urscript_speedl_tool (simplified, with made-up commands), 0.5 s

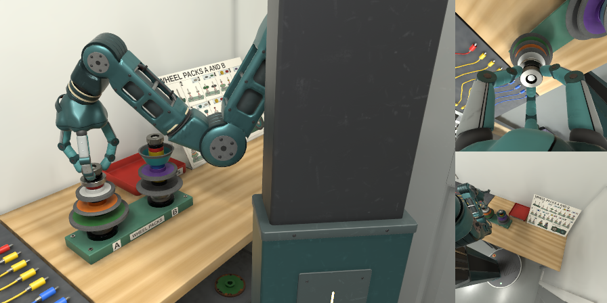R -284 355 708, 0 100 0, 96 0 -29, 34, tips 0 -25 152, 23 13 152, -22 12 153. Base. Camera 541, 0 41 91, 100 1 0

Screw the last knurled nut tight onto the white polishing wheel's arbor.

speedl(in_tool([-0.001, -0.001, -0.001, -0.01, 0.00, 0.54]), a=5)
rq_move(223)
set_thumb([0.000, 0.010, -0.006])
set_index([-0.012, -0.007, -0.010])
set_middle([0.010, -0.008, -0.009])
set_base([0.000, 0.000, 0.000])
